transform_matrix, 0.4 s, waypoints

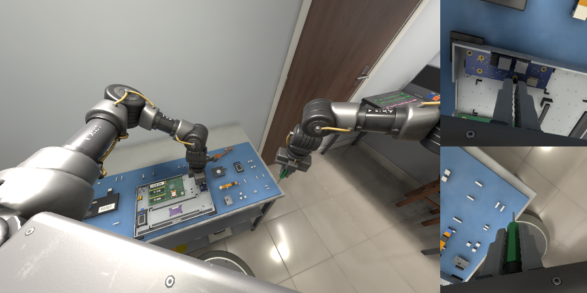R 506 -160 167, 0 0 -100, -15 -99 0, 16. L 444 205 44, -4 6 -100, -85 -53 0, 5. Base. Head 14 48. Camera 127 19 693, 65 16 -74, 24 -97 0
right matrix: 0.988 -0.153 -0.002 0.506 -0.153 -0.988 0.003 -0.160 -0.002 -0.002 -1.000 0.167; gripper: 0.016
left matrix: 0.529 -0.848 -0.041 0.444 -0.845 -0.531 0.061 0.205 -0.074 0.003 -0.997 0.044; gripper: 0.005
base: 0.000 0.000 0.000
head: 0.243 0.836

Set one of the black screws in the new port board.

right matrix: 0.988 -0.153 -0.002 0.506 -0.153 -0.988 0.002 -0.159 -0.002 -0.002 -1.000 0.167; gripper: 0.000
left matrix: 0.530 -0.847 -0.040 0.444 -0.845 -0.532 0.062 0.205 -0.074 0.001 -0.997 0.040; gripper: 0.020
head: 0.241 0.836
